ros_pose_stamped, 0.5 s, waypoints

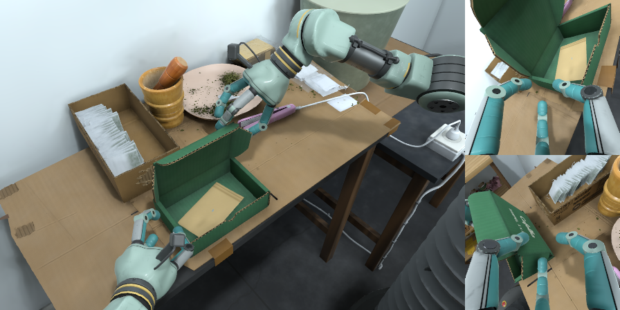R 605 208 148, 25 68 -69, 40 -72 -57, 51, tips 0 -34 146, 29 17 146, -29 17 146. L 530 427 65, 68 -63 -38, -71 -69 -14, 41, tips 0 27 146, 25 -14 147, -25 -15 146. Base. Camera 179 539 619, 54 -43 -72, -64 -77 -2
right_pose: {position: {x: 0.6048, y: 0.2079, z: 0.1476}, orientation: {x: -0.907, y: -0.144, z: -0.195, w: 0.344}}
right_gripper: {position: 0.0514}
right_thumb: {thumb_x: 0.0000, thumb_y: -0.0338, thumb_z: 0.1463}
right_index: {index_x: 0.0291, index_y: 0.0169, index_z: 0.1463}
right_middle: {middle_x: -0.0291, middle_y: 0.0168, middle_z: 0.1463}
left_pose: {position: {x: 0.5303, y: 0.4269, z: 0.0646}, orientation: {x: 0.748, y: -0.362, z: 0.532, w: 0.161}}
left_gripper: {position: 0.0407}
left_thumb: {thumb_x: 0.0000, thumb_y: 0.0275, thumb_z: 0.1463}
left_index: {index_x: 0.0247, index_y: -0.0144, index_z: 0.1466}
left_middle: {middle_x: -0.0251, middle_y: -0.0147, middle_z: 0.1465}
base: {forward: 0.0000, left: 0.0000, turn_left: 0.000}

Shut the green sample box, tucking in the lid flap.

right_pose: {position: {x: 0.5776, y: 0.2067, z: 0.1417}, orientation: {x: -0.914, y: -0.141, z: -0.214, w: 0.315}}
right_gripper: {position: 0.0510}
right_thumb: {thumb_x: 0.0000, thumb_y: -0.0342, thumb_z: 0.1463}
right_index: {index_x: 0.0291, index_y: 0.0171, index_z: 0.1463}
right_middle: {middle_x: -0.0290, middle_y: 0.0169, middle_z: 0.1462}
left_pose: {position: {x: 0.5293, y: 0.4239, z: 0.0512}, orientation: {x: 0.753, y: -0.369, z: 0.522, w: 0.155}}
left_gripper: {position: 0.0506}
left_thumb: {thumb_x: 0.0000, thumb_y: 0.0418, thumb_z: 0.1493}
left_index: {index_x: 0.0249, index_y: -0.0147, index_z: 0.1467}
left_middle: {middle_x: -0.0254, middle_y: -0.0150, middle_z: 0.1466}
base: {forward: -0.0001, left: -0.0001, turn_left: 0.000}
